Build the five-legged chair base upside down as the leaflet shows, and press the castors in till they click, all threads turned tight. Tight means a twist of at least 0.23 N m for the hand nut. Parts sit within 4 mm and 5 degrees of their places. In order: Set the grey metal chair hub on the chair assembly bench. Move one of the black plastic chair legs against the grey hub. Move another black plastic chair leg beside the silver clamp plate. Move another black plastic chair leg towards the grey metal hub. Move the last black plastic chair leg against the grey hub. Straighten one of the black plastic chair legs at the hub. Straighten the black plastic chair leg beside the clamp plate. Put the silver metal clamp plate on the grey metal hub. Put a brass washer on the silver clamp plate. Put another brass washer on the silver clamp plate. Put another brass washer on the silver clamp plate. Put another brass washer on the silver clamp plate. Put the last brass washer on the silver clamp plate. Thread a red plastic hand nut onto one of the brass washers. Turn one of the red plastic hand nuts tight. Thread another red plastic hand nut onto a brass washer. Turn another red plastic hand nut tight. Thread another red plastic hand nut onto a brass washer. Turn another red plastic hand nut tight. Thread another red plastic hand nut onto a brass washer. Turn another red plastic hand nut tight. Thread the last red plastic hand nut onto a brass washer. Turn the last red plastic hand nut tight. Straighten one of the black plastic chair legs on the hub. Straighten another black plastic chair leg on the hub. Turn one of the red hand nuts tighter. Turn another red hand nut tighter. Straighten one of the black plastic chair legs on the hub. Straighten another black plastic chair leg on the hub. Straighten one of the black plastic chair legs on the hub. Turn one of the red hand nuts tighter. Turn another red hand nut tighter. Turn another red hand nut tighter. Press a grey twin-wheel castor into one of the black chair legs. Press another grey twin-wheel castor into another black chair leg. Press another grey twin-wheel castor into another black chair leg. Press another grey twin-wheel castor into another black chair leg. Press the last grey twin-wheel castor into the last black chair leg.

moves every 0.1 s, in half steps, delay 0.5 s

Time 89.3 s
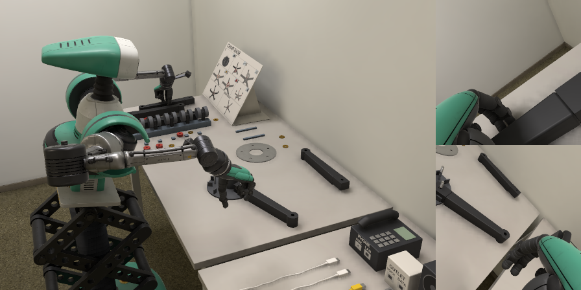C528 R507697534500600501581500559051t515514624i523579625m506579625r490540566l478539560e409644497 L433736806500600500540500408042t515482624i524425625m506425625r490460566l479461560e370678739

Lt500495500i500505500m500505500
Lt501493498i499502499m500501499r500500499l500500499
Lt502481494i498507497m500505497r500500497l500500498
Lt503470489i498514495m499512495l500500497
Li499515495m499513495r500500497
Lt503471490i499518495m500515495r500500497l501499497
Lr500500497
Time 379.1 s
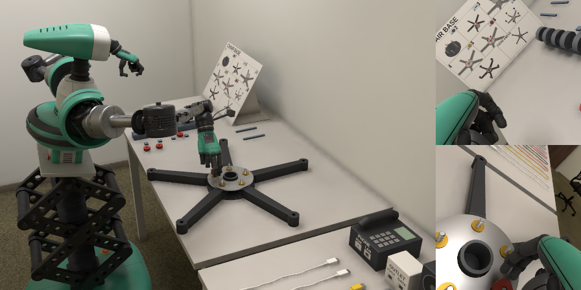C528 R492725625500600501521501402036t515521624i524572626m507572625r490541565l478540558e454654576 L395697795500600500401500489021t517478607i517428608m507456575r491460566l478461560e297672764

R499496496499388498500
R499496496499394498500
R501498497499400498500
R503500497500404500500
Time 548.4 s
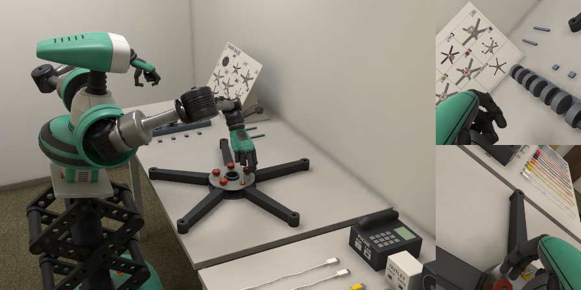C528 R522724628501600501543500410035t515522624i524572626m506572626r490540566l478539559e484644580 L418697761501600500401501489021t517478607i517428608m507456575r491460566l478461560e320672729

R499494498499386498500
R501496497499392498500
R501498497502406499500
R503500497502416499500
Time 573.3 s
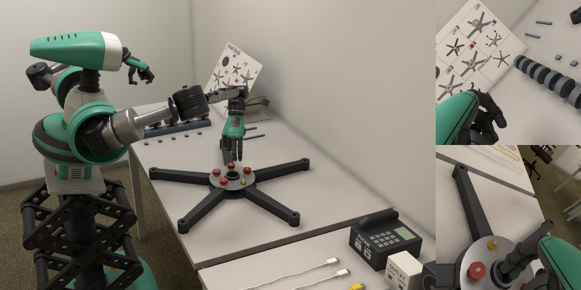C528 R513715636500600501481501402038t514520624i524573625m506574625r490540566l479539560e477646592 L409697768500600501401500489021t517478607i517428608m507456575r491460566l478461560e312672735

B476546500
B475547499
B474548499
B474548500
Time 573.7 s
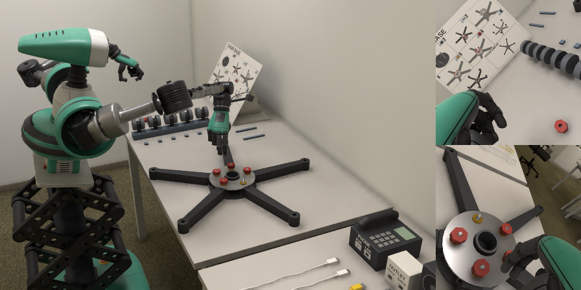C528 R502715646500600501481501402038t514520624i524573625m506574625r490540566l479539560e464646603 L397697778500600501401500489021t517478607i517428608m507456575r491460566l478461560e299672747

B475547500
B475546500
B476545500
B477542500
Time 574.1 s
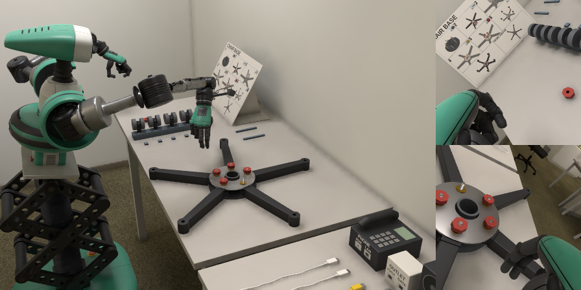C528 R485715660500600501481501402038t514520624i524573625m506574625r490540566l479539560e447646617 L381697792500600500401500489021t517478607i517428608m507456575r491460566l478461560e283672761

B479539500
B481536500
B483533500
B484529500
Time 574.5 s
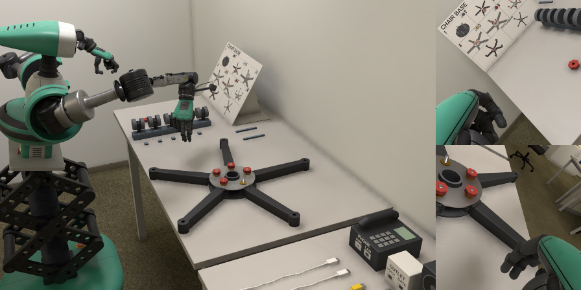C528 R468715675500600501481501402038t514520624i524573625m506574625r490540566l479539560e430646631 L364697807501600500401501489021t517478607i517428608m507456575r491460566l478461560e265672776

B487525500
B489521500
B492516500
B494510500
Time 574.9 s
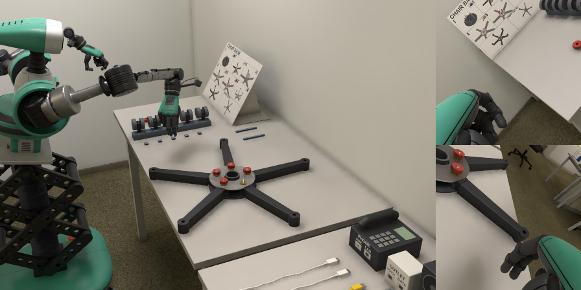C528 R452715688500600501481501402038t514520624i524573625m506574625r490540566l479539560e415646644 L348697821501600500401501489021t517478607i517428608m507456575r491460566l478461560e251672788

B497505500
hold
hold
hold
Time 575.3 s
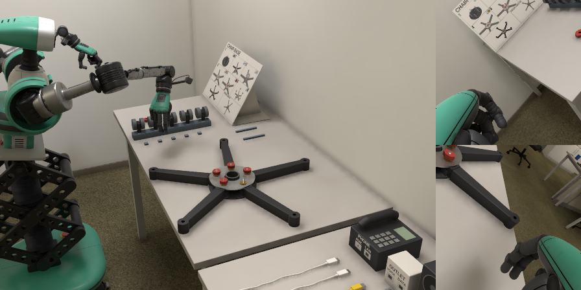C528 R443715696500600501481501402038t514520624i524573625m506574625r490540566l479539560e406646652 L339697828501600500401501489021t517478607i517428608m507456575r491460566l478461560e241672796

hold
R499494503500498500500t501498500i500501500m500501500
R495476510500490500500t501496500i500504500m500503500
R488460526500478500500m500503500e487468516
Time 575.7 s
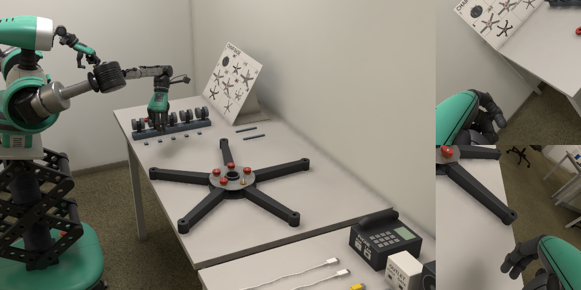C528 R441715697500600501481501402038t514520624i524573625m506574625r490540566l479539560e403646654 L337697830501600500401501489021t517478607i517428608m507456575r491460566l478461560e239672798

R478462551500458500500e480458533
R469476573500440500500e478464540
R467488585500430500500e482478539
R466496587500428500500e489494534
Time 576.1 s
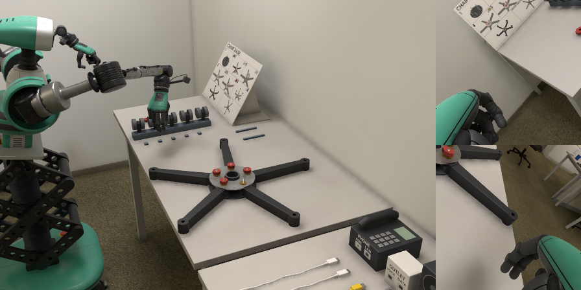C528 R441714698500600501482501402040t515519624i524574625m506574625r490540566l479539560e403646654 L337697830501600500401501489021t517478607i517428608m507456575r491460566l478461560e239672798

R466498587500428500500
R465500585501428497500
R463500586501428497500
R463498586502428499500
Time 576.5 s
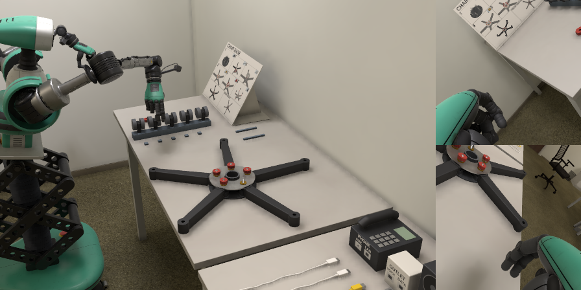C528 R437708710500600501516501401045t515517624i524577625m506577625r490540566l479539560e400639659 L337697830501600500401501489021t517478607i517428608m507456575r491460566l478461560e239672798

R465498585500428500500e487492522
R465500585502428499500e487492522
R465498585502428499500e491498521
R465498585502426499500e495504517
